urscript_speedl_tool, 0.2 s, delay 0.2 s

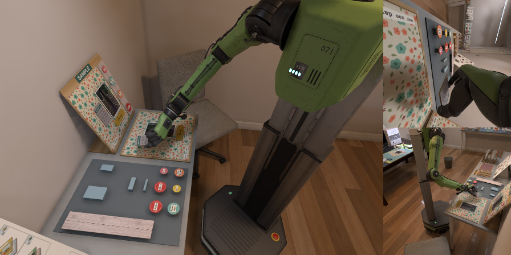R -165 683 619, -80 60 -6, 8 0 -100, 34, tips 15 13 124, 15 80 126, 7 44 67, -10 41 60. Base. Camera 761, 3 69 72, 100 -4 0

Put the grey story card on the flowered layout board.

speedl(in_tool([-0.001, 0.006, 0.002, 0.00, 0.00, 0.00]), a=5)
rq_move(203)
set_thumb([0.005, 0.002, 0.002])
set_index([0.000, 0.000, 0.000])
set_middle([0.000, 0.000, 0.000])
set_ring([0.000, 0.005, -0.005])
set_base([0.000, 0.000, -0.13])
